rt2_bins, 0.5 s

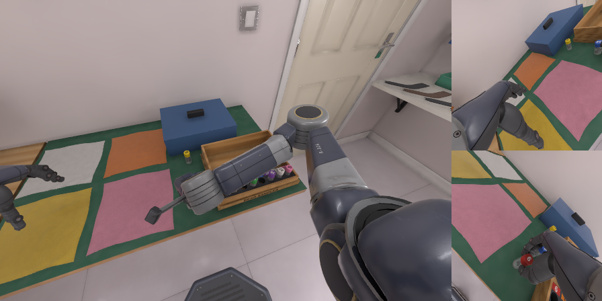R 384 14 58, 0 0 -100, 96 27 0, 19, tips 15 30 124, 24 64 125, 6 64 125, -10 41 60, -21 41 55. L 420 340 193, 0 -1 -100, -96 29 0, 96, tips 15 12 123, 21 -106 124, 4 -106 125, -13 -107 122, -28 -104 102. Base. Camera 109 -24 554, 66 -21 -72, -31 -95 0

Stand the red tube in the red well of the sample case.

0 128 106 171 128 128 123 244 128 128 128 128 128 128 128 128 128 128 128 128 128 128 128 128 128 128 128 128 128 0 128 128 128 128 128 128 128 128 128 128 128 128 128 128 128 128 128 128
